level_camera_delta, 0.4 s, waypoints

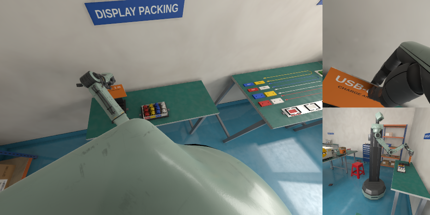R -383 606 550, -2 99 12, -2 -12 99, 0, tips 19 49 148, 23 65 150, 8 53 81, -13 48 73. Base. Head 56 59. Camera 1597, 0 85 52, 100 0 0

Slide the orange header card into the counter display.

R566471490510497482500t501511496i502488496m500501496r500501497 B500500500 E500500
